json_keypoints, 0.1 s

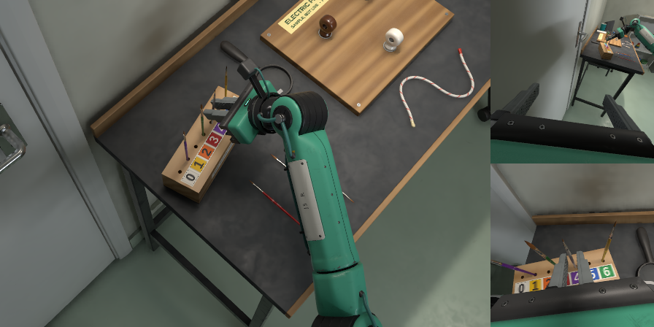R 406 -730 120, 74 15 -65, 20 -98 0, 16. L 472 102 253, 25 -90 -35, -97 -26 -3, 110. Camera 48 -333 1083, 23 -34 -91, -74 -67 6
{"right": {"points": [316.4, -748.0, 198.6, 401.9, -712.1, 120.4, 409.2, -747.4, 120.4]}, "left": {"points": [441.5, 209.8, 295.2, 408.8, 84.8, 251.2, 534.3, 118.3, 254.7]}}

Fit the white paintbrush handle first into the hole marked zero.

{"right": {"points": [324.2, -746.1, 199.3, 410.0, -710.5, 121.2, 417.2, -745.7, 121.3]}, "left": {"points": [441.3, 209.9, 295.0, 408.6, 84.9, 251.1, 534.1, 118.4, 254.8]}}
